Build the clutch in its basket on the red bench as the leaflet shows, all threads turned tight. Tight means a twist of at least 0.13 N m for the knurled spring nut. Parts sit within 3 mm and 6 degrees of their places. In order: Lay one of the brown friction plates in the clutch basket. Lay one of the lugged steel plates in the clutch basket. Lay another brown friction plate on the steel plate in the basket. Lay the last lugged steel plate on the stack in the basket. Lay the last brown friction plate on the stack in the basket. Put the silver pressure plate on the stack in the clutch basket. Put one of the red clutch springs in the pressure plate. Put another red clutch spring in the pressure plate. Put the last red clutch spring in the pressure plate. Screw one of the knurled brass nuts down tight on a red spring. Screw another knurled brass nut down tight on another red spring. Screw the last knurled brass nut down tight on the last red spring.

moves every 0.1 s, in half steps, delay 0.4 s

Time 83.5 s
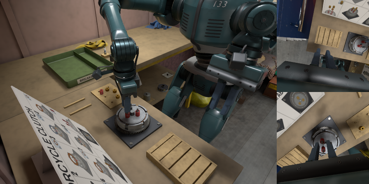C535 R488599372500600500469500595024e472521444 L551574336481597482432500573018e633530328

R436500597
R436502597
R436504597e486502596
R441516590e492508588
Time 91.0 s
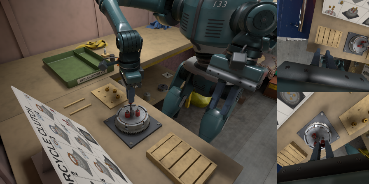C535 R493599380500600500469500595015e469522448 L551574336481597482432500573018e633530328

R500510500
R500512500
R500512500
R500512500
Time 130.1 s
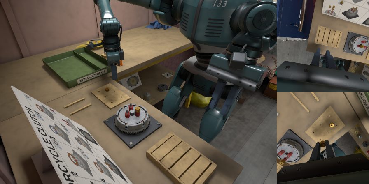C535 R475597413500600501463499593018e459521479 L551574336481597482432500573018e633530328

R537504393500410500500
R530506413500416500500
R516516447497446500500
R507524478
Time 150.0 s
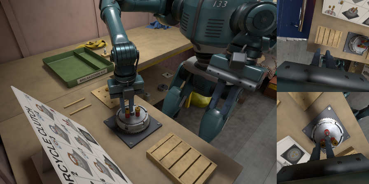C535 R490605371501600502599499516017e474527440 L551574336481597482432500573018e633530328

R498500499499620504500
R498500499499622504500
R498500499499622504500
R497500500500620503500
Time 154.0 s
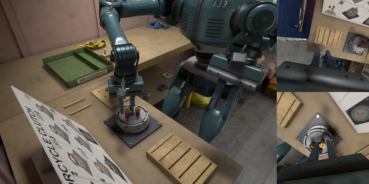C535 R490605371501600501401501483024e472535441 L551574336481597482432500573018e633530328

R500500500499620502500
R500500500499622502500
R500500500499622502500
R500500500499622502500e503484500
R500500500499622502500
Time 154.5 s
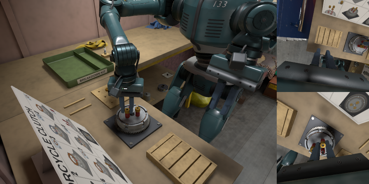C535 R490605370500600501402500518018e472534441 L551574336481597482432500573018e633530328

R501500498498622503500
R501500498498622503500
R501500498499622502500
R501500498499622502500
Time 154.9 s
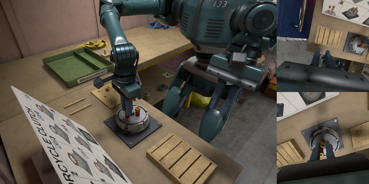C535 R490605371501600501464499593018e472531441 L551574336481597482432500573018e633530328

R501500498499620502500e505484496
R501500498498620503500
R501500498498622503500
R500500497498622503500
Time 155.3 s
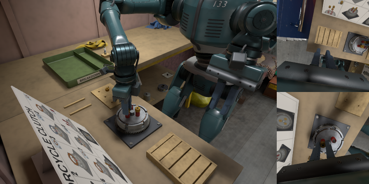C535 R490605371501600501550498586018e473530440 L551574336481597482432500573018e633530328

R500500497498622503500
R500500497498622503500e508480496
R498500499498622503500
R498500499499622504500
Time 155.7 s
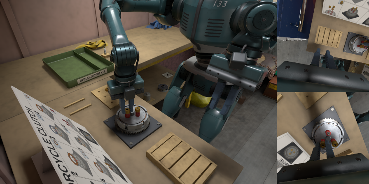C535 R490605371501600501597499526018e474527440 L551574336481597482432500573018e633530328

R498500499499620504500
R498500499499622504500
R498500499500616503500
R500500500501480498500
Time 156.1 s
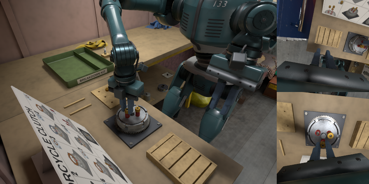C535 R490605371502600501580499440018e475524439 L551574336481597482432500573018e633530328

hold
hold
hold
hold
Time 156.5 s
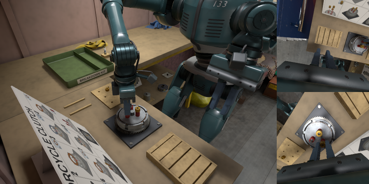C535 R490605371501600501506501400018e477521438 L551574336481597482432500573018e633530328

R502500501500544500500
R502500501499588502500
R502500501499606502500e512478494
R502500501500602500500
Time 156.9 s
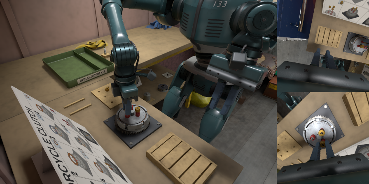C535 R490605371501600501534501406017e476523439 L551574336481597482432500573018e633530328

R500500500500568500500
hold
hold
hold
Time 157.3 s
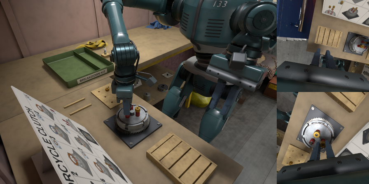C535 R490605371501600500485500401018e477520438 L551574336481597482432500573018e633530328

R499500502502502501510
R499500502502502501506
R500500500500500500500
hold
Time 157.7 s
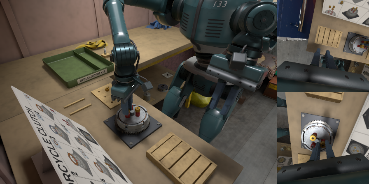C535 R491605370501600500457501410018e478519437 L551574336481597482432500573018e633530328

R500492500500480500500
R500478500500448500500
R496468509501424498500
R487462528501418498500
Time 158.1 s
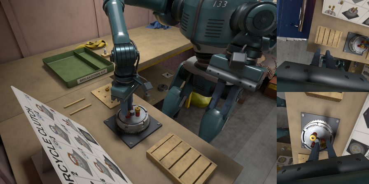C535 R490605371501600501457501410024e478519437 L551574336481597482432500573018e633530328

R472470554501416498500
R458484583500416500500
R451498600500416500506
R449500606501416498500
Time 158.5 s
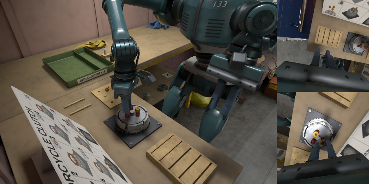C535 R490600372501600501496501400024e475517442 L551574336481597482432500573018e633530328

R449500606501416498500
R447500608501414498500e470504615
R447502608501414498500e481506610
R449506606502416501500
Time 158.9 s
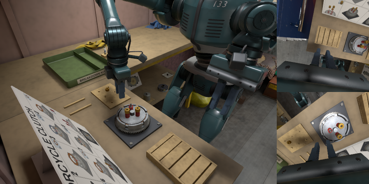C535 R482597387500600500548500412024e467516456 L551574336481597482432500573018e633530328

R452520599502416501500
R459540586503414500500
R470556560503416500500e496552559
R487562528501416498500e495546521
